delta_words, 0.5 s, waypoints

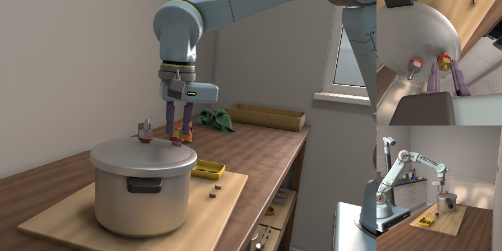R -19 141 627, -1 100 1, 97 1 25, 20. Camera 335, 2 21 98, 100 -8 0

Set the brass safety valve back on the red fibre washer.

R right 3 away 10 tipnear 1 cw 64 close 20
